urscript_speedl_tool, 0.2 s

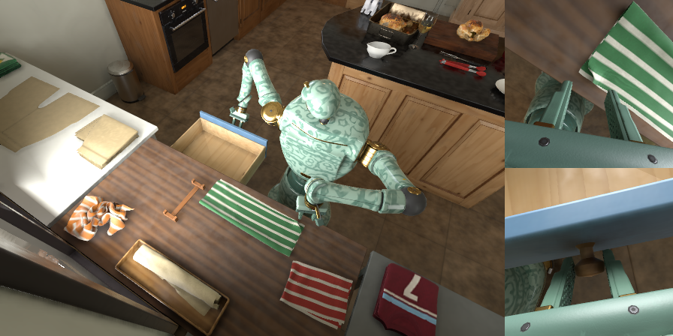R -84 1217 1166, -27 85 -45, -87 -1 49, 35. L 237 975 457, 0 100 -1, -99 0 11, 42. Base. Camera 1920, 1 81 58, 100 -2 0

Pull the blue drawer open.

speedl(in_tool([0.000, 0.000, 0.000, 0.00, 0.00, 0.00]), a=5) # right
rq_move(197) # right
speedl(in_tool([0.000, 0.000, 0.000, 0.00, 0.00, 0.00]), a=5) # left
rq_move(159) # left
set_base([-0.050, -0.005, 0.00])
